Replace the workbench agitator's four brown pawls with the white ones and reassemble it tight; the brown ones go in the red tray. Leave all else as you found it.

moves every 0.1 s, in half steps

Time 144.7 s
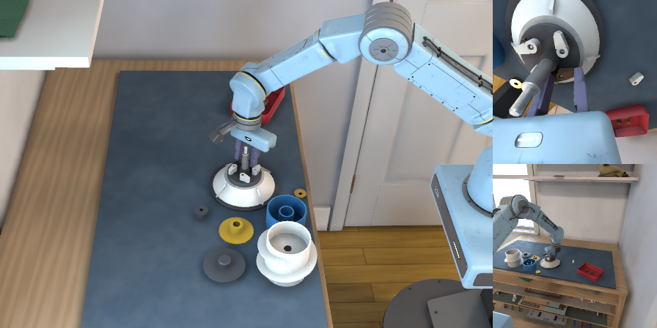C544 R507774538489598486419500558032e575677526

hold
hold
R500500500500500500467
hold
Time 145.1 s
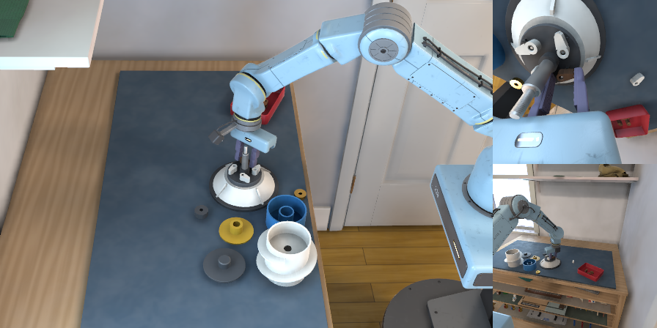C544 R507775538489598486418500558026e575677526

hold
hold
hold
hold
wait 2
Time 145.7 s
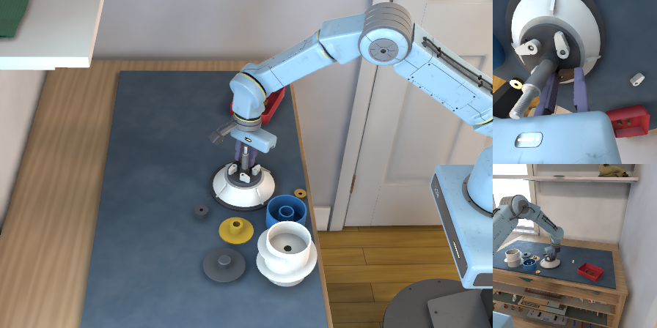C544 R507775538489598486418500558024e575677526

R500492500
R501482502
R502472506
R502470516500498500500
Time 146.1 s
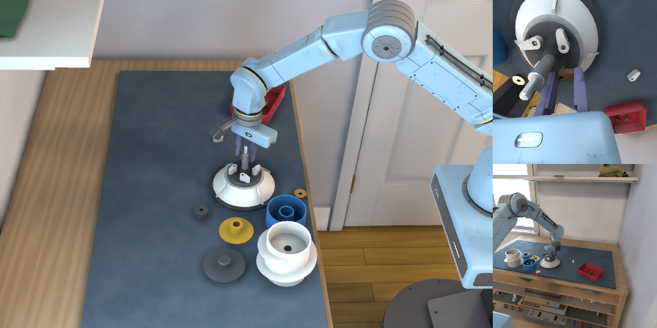C544 R507770539489598486418500558024e576675526

R507478542
R510492568499496498500
R513500588e505508559
R514502600500496500500
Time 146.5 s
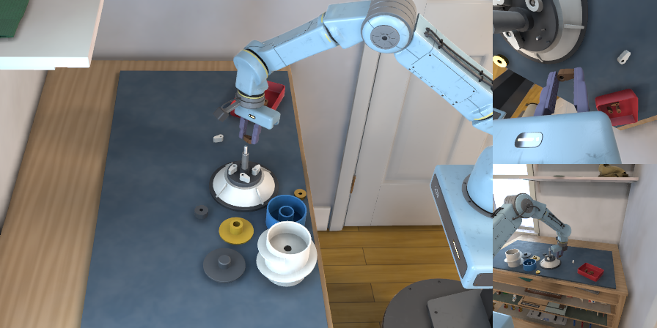C544 R509768554491598485417500556024e578675534

R516500604501496502500
R516500604500496500500
R516500605502496499500
R516500604500496500500
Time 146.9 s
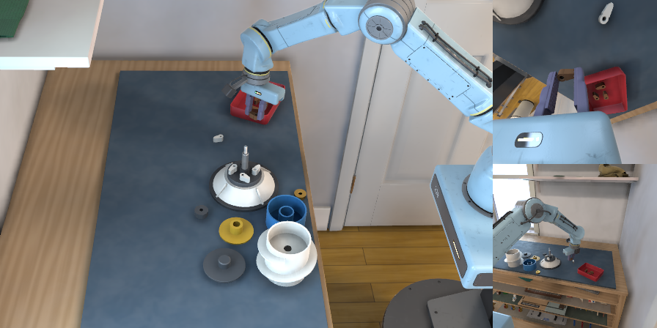C544 R513768577491598485415500553024e579678547

R516500604500496500500
R516502604500496500500
R516506604500494500500
R515512602
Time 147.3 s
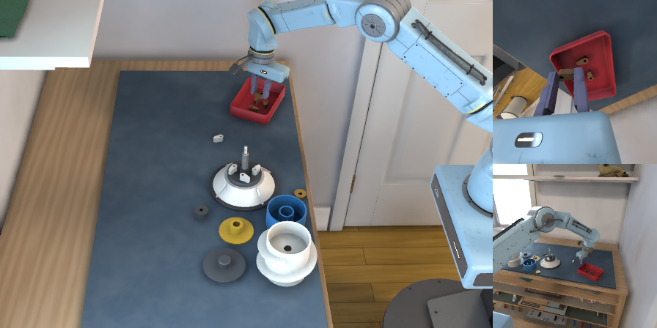C544 R516769599492598485413500550024e581686560

R513532596500496500500
R513550586
R510560568502498499500
R506556546502498501500
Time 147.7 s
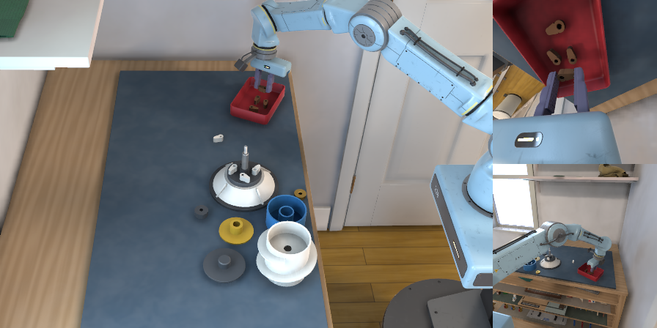C544 R519779616492599485412500548024e581700572

R503546526
R502532514
R502520506
R499512502
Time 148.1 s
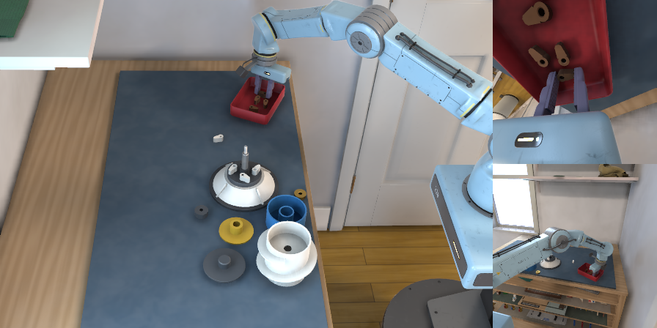C544 R519786619491599485412500548024e580706575

hold
hold
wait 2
R500502500500500500510
R500502500500500500508
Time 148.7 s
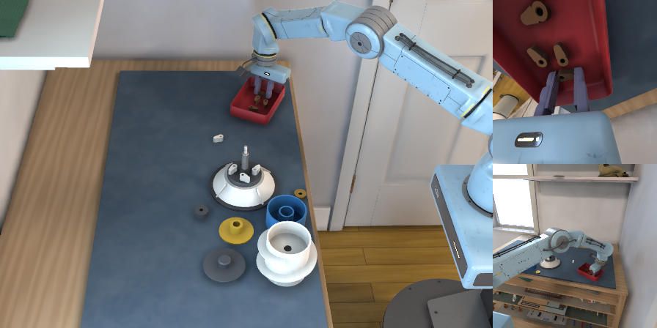C544 R519786619492599485412500548027e580707576

hold
hold
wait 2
R498498501
R496496501
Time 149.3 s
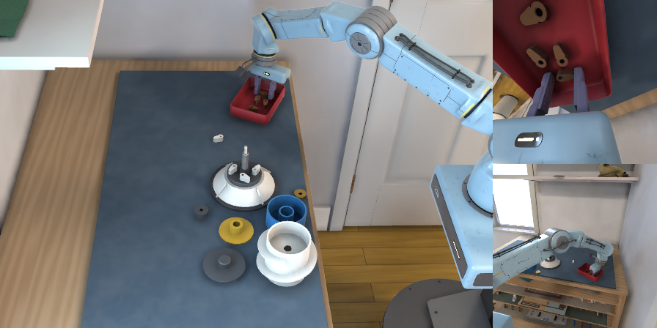C544 R519786619491599485412499548032e580707576

R498488501
R498478499500498500500
R495460489500494500500
R487450475500488500500
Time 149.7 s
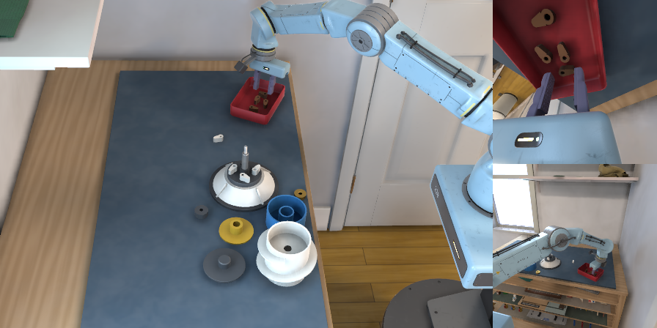C544 R518780617492599485411499545032e580705575

R474458449502476499500
R462478427501464498500
R454492413501456498500
R451500410504454499500
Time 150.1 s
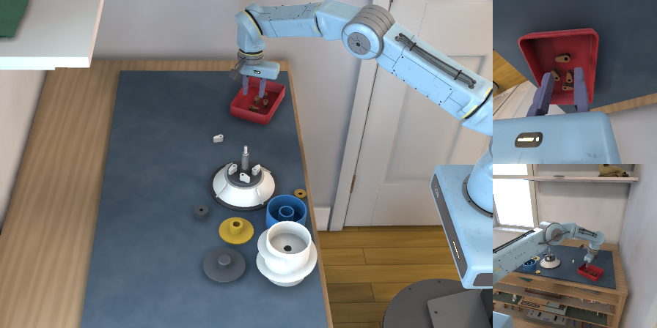C544 R509775602497599485402500518032e576701567

R448502406504452501500
R449502410504452501500
R447504413504452499500
R445512413502454499500
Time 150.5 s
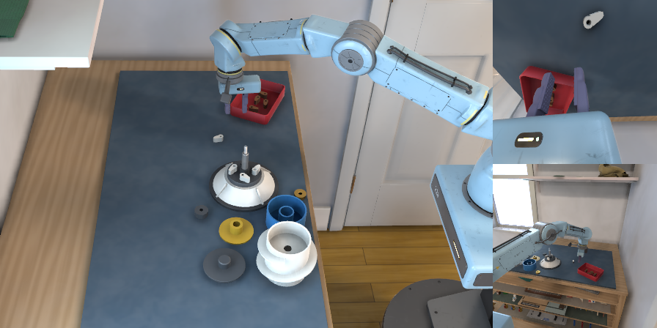C544 R498776582502599488402500483032e569705556

R449524420502458501500
R457528433502464501500
R469522454502476501500
R483516476501486502500
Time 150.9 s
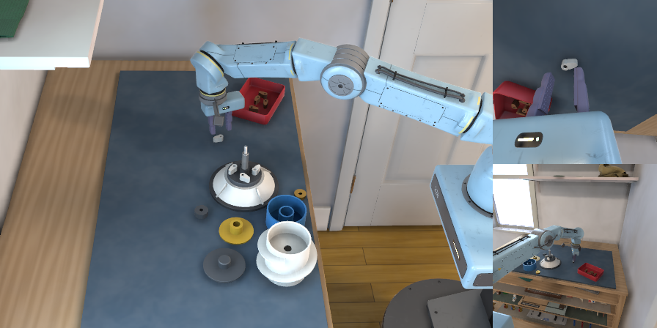C544 R490781569504599491408500461032e564716548

R494506491
hold
hold
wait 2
R498504501500502500500
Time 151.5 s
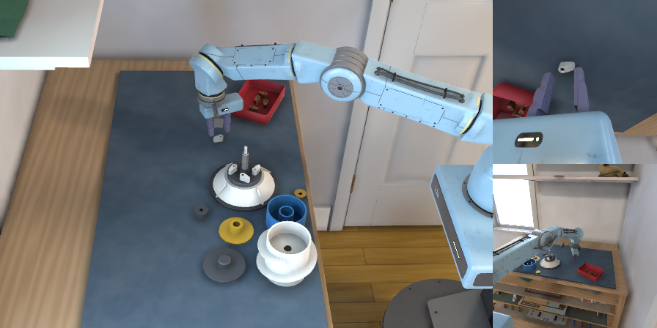C544 R489781569504599490409499459032e563717547

R496508501502504499500
R498512501
R500512500
R501516502
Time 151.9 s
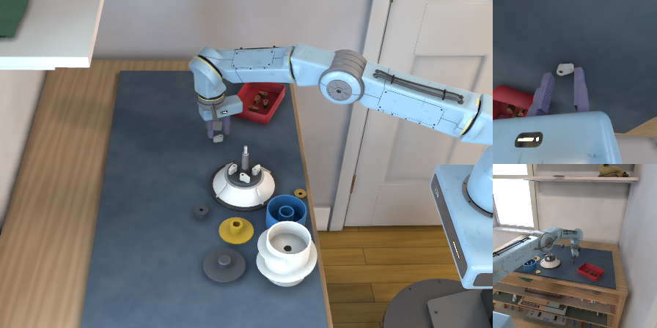C544 R489784569504600491408500461032e563719547

R501518502
R502516501
R504512501
R502506501
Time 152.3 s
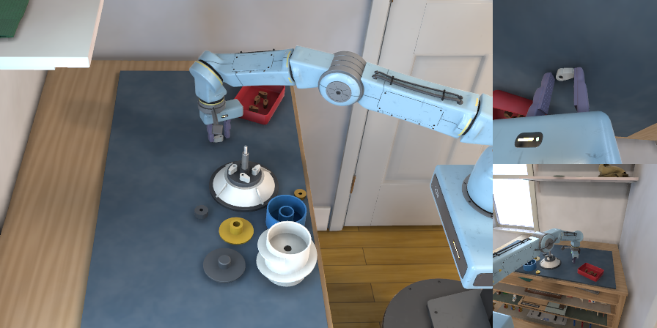C544 R489787569504600491408500461032e563720548

hold
hold
R500500500500500500467
hold
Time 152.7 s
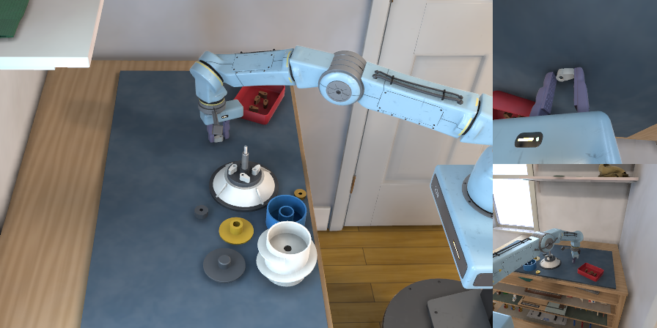C544 R489787569504600491408500461025e563720548

hold
hold
hold
hold
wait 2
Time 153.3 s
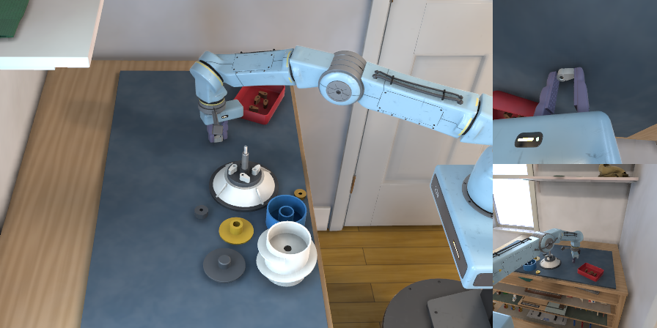C544 R489787569504600491408500461024e563720548

R500492500
R501482498500502500500
R507458488500512500500
R514438474500524500500
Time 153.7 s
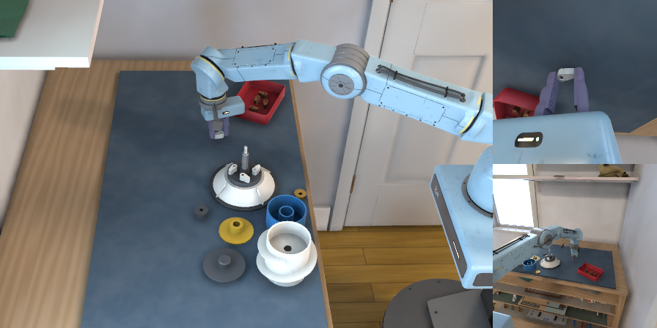C544 R490781568503600491406500467024e564714547

R523432454500538500500
R532438442499552498500e530386465
R541452429499564498500
R545470422500574500500
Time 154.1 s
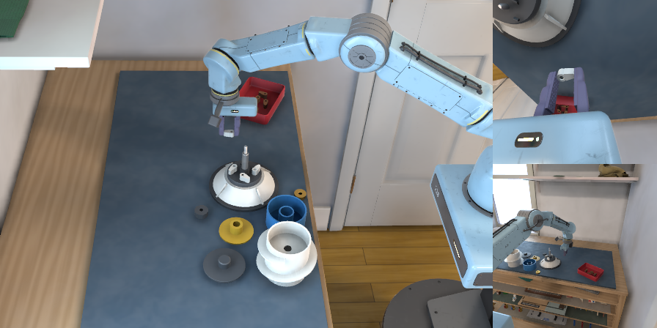C544 R498769554499600490400500507024e569691539

R546488417500578500500
R545496422500576500500
R538502440499562498500
R524506465498538499500
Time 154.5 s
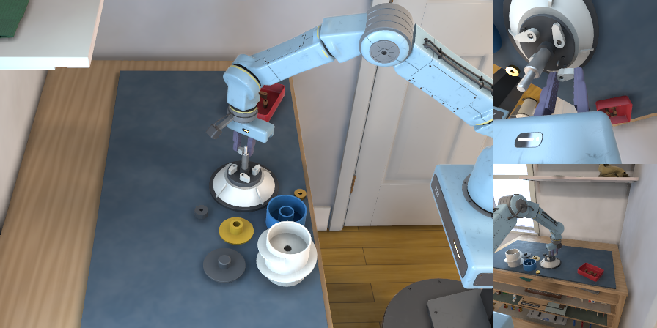C544 R506769539494599491416500554024e575676525

R510506485498516501500
R503504495500504500500
hold
R500502500
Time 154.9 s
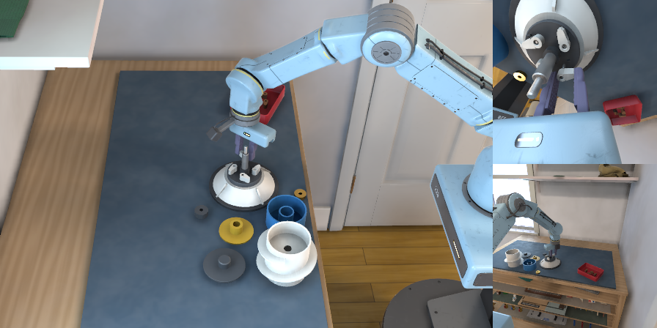C544 R507770538494599491418500557024e576675523

R500500500500500500500
hold
R500500500
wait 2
R500508500
R500516500
R500520500
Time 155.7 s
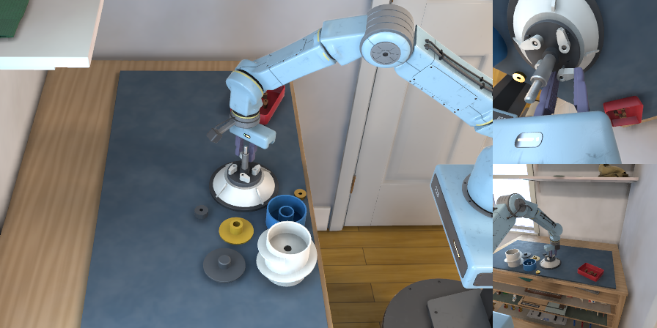C544 R507771538494599491418500558024e575676523

R500516500
R500514500
R499514498
R499510498
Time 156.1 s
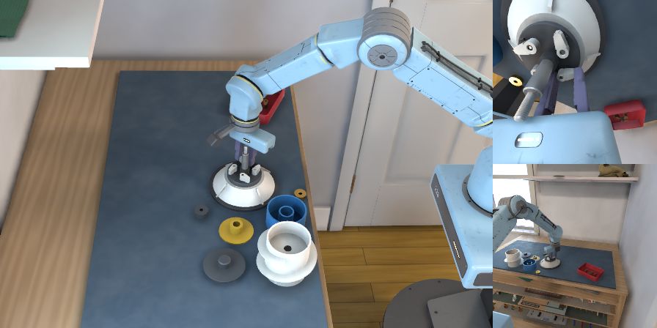C544 R507775538494599492418500558024e574678523

hold
hold
R500502500502502499510
R500502500502502499508
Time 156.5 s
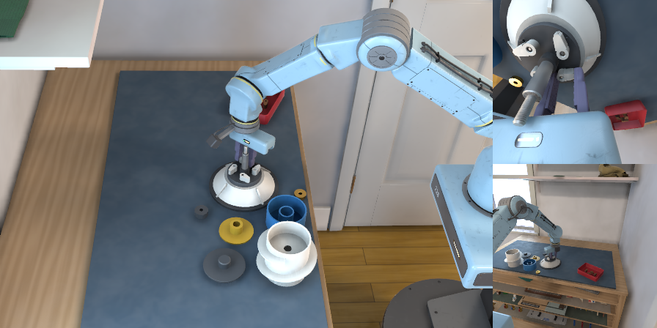C544 R507775538494600492419500558026e574678523

R500502500500500500500
hold
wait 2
R499498502
R497496503
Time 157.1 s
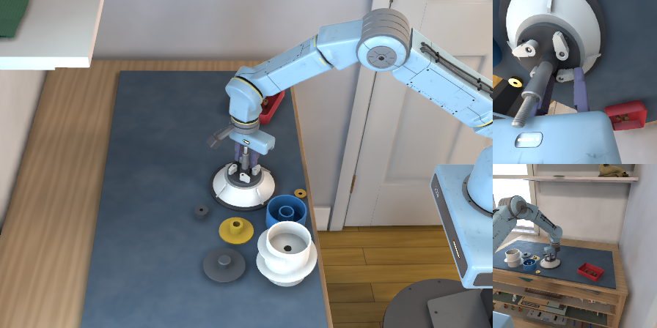C544 R507775538494599492419500558032e574678523

R499490502
R500478500
R500450500
R498424499
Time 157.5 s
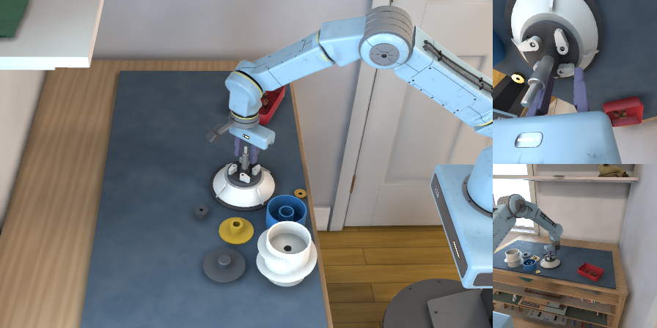C544 R506769538494599492419500558032e576675522

R498410494500496500500
R498416486501490498500
R493442460501474498500
R490472432504456499500
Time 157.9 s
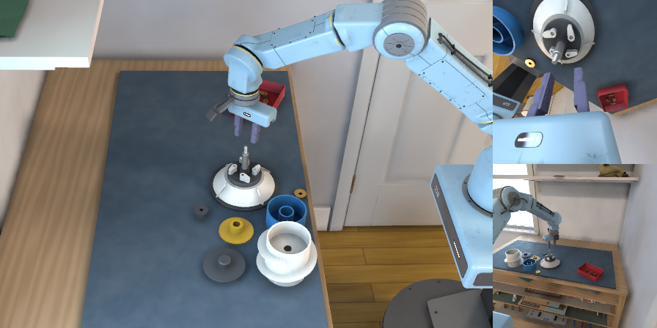C544 R506752534496600492413500550032e580669520

R486496411506442498500
R487512400506436498500
R487534400506438498500
R491554407506442498500
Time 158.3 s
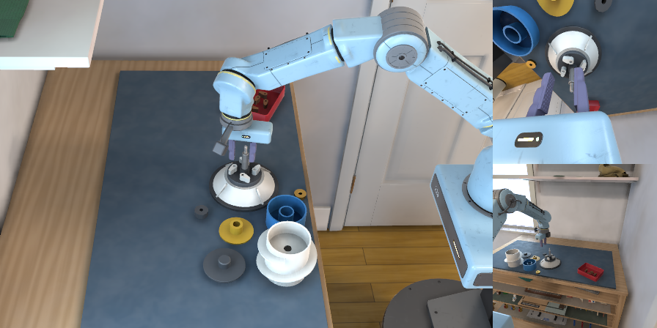C544 R503755514500600495400500507032e578672512

R494568415504446501500
R495576421504452501500
R497578428504458501500
R497576436502464501500
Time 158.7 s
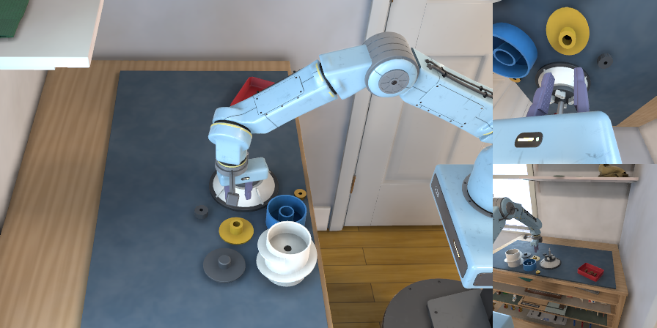C544 R502771496500600499404500470032e573681503

R500554461502476501500e486530487
R502530483
R499510498500498500500
hold
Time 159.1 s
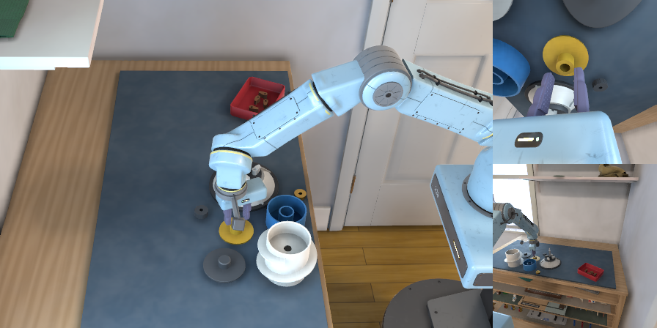C544 R502778491500600500408500460032e571686501

R500500500
hold
hold
R500510500
R500520500
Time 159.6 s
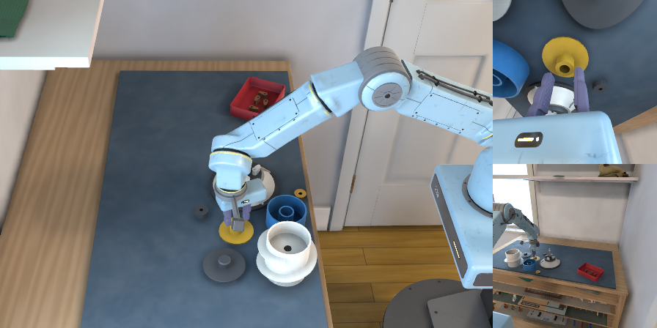C544 R502780491500600500408500460032e571686501

R500526500
R501524502
R502520501
R504514501
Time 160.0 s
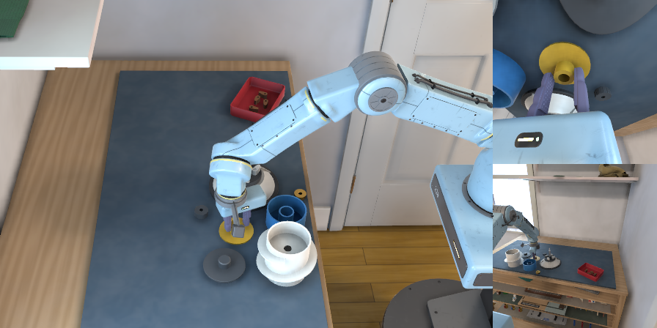C544 R502785491500600500408500460032e569689501

hold
R502502501
R501500502500500500467
R500500500
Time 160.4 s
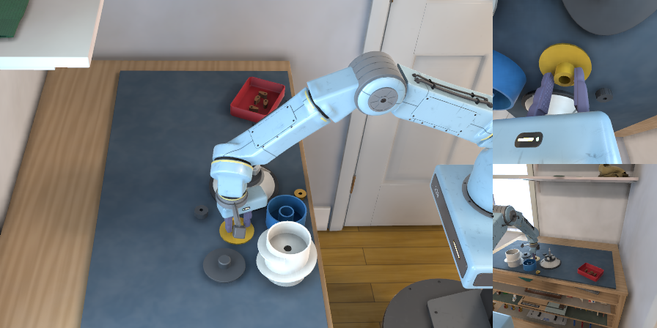C544 R502785492500600500408500460030e569689501

hold
hold
hold
hold
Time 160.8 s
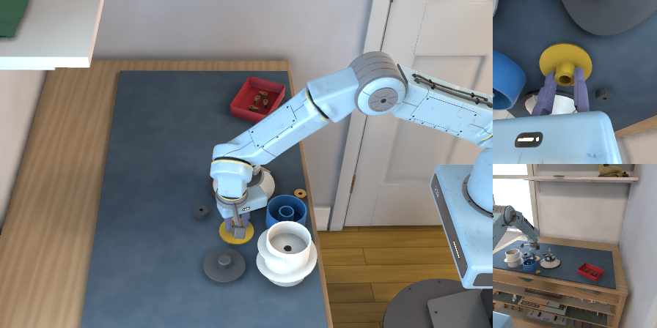C544 R502785491500600500408500460027e569689501

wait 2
R500494500
R500484500
R500462500
R500440500
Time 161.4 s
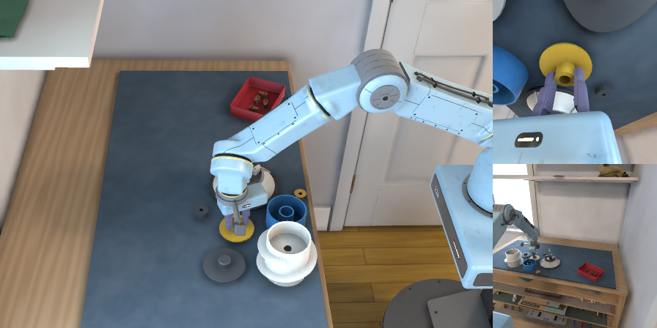C544 R502781491500600500408500460027e570686501

R501418502
R500404506
R501402520
R505408540
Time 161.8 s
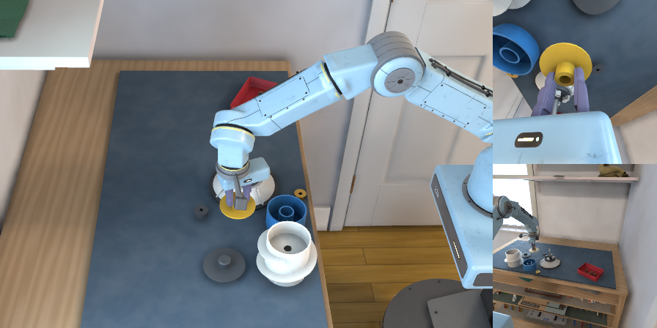C544 R503762493500600500408500460027e576677503

R507424562
R507440581
R509466593
R510484599
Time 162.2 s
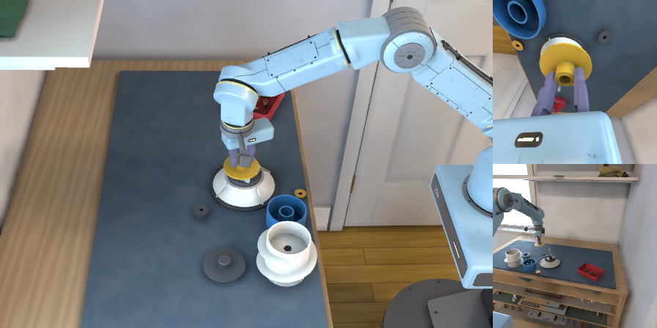C544 R504749510500600500408500460027e581669511

R510496592
R509500578
R506508552
R502514529
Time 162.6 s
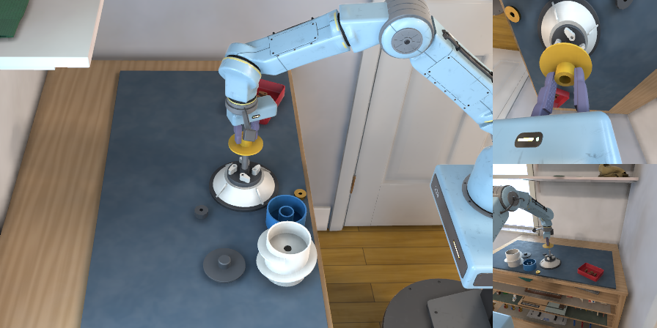C544 R506749526500600500408500460027e582668520

hold
R501502502
hold
R500500500
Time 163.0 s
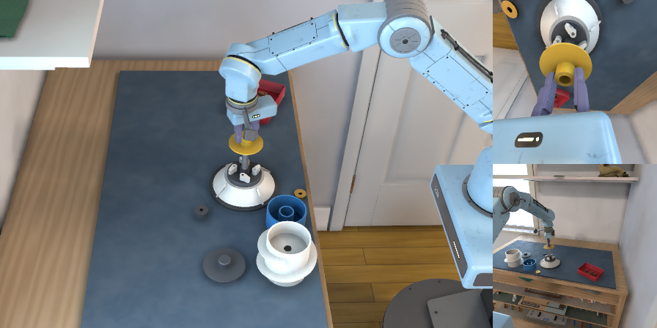C544 R506750528500600500408500460027e581668520

hold
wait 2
R500512500
R500522500
R500530500
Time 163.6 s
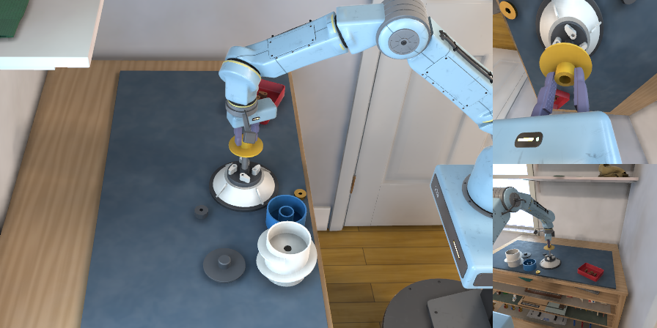C544 R506752528500600500408500460027e581669520

R500530500
R500526500
R500518500
R500516500
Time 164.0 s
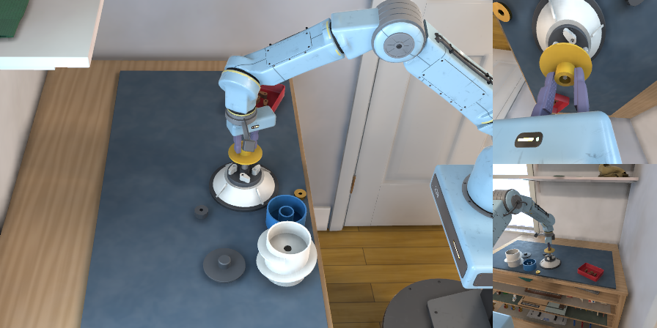C544 R506758528500600500408500460027e579671520

R500520500
R500518500
R500514500
R500508500
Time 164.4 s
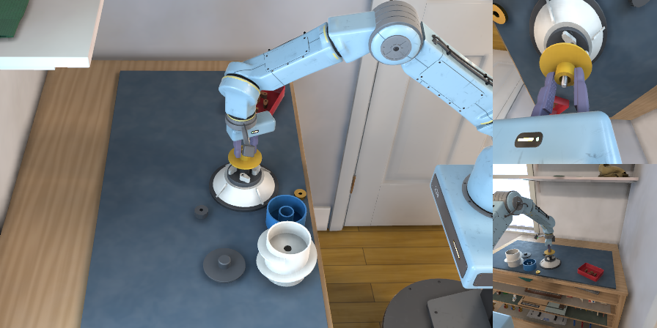C544 R506762528500600500408500460027e578672520

hold
hold
R500510500
R500520500
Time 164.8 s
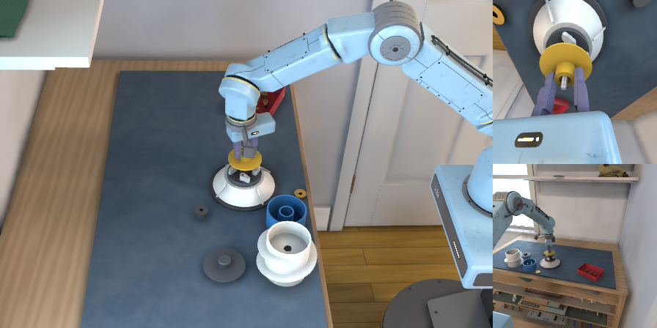C544 R506763528500600500408500460027e577673520

R500528500
R500528500
R500522500
R500514500
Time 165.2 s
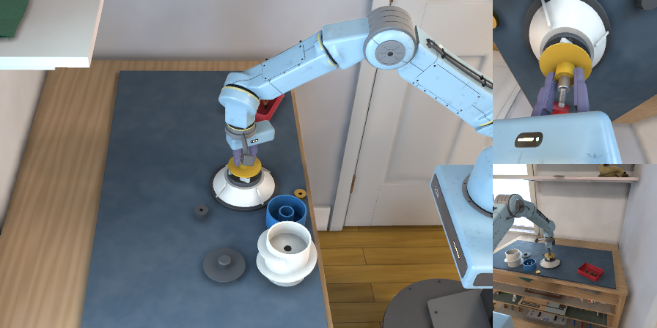C544 R506768528500600500408500460027e576676521

R500506500
hold
R500502500
hold
R500502500500500500510
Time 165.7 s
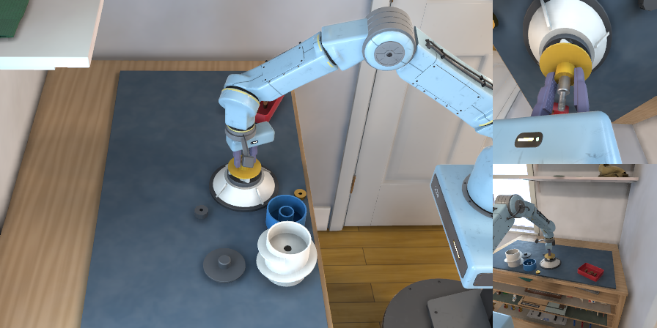C544 R506769528500600500408500460028e575676521

R500502500500500500507
hold
hold
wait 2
R498498499
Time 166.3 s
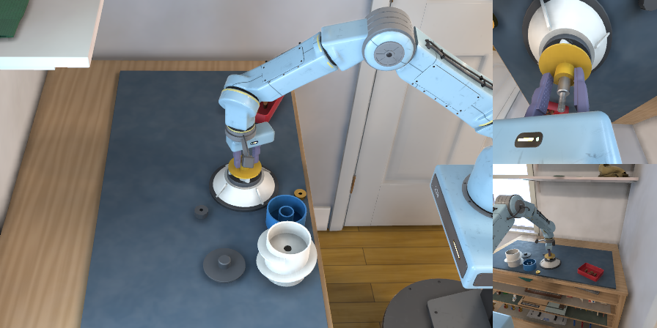C544 R506769528500600500408500460034e575676521

R495496497
R498490499
R500480500
R500454500e514480507
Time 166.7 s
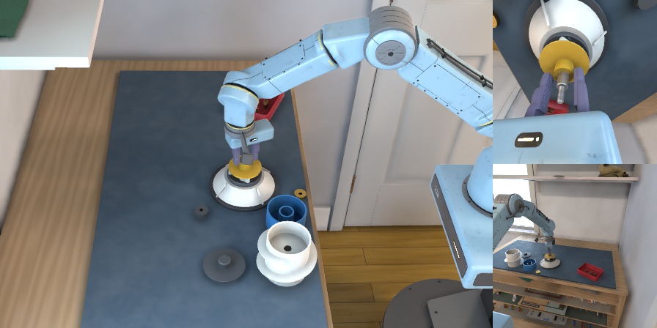C544 R506766527500600500408500460034e576675520

R499432498
R501428498500498500500
R505442488500492500478
R514466467500478500500
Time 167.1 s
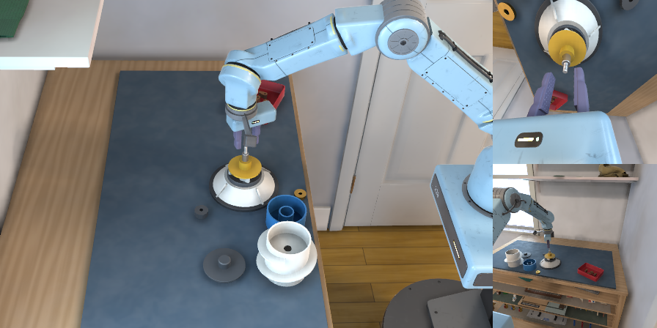C544 R507752525500600500410500456027e580669520

R526486443500462500500
R537498422500448500500
R542500410500440500500
R544500403500436500500
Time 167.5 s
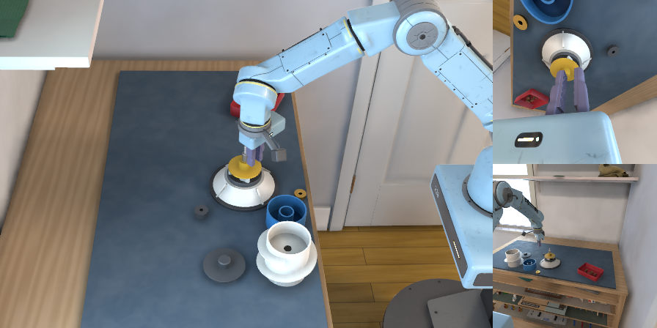C544 R514751508500600500434500424012e586663516

R545500399500436500500
R546500401500436500500
R546500401500436500500
R546500401499436498500
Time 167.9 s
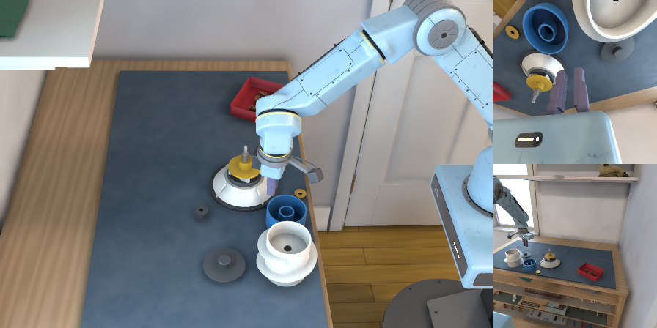C544 R524751486499600500477500403012e590659509

R544502403499436498500
R544510403500436500500
R544518403500438500500
R541526412500444500500
